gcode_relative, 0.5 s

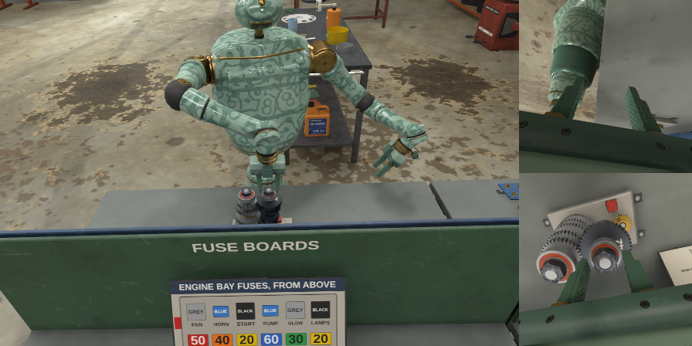R 464 -66 230, 0 0 -100, 21 98 0, 45. L 275 431 81, -15 -56 -81, 96 -27 1, 57. Base. Camera 1413 -235 1018, -79 12 -60, 18 98 -5

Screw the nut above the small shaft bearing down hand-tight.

T1 G91 G1 X0.5 Y0.0 Z1.0 A0.0 B-0.4 C57.6 S45.3
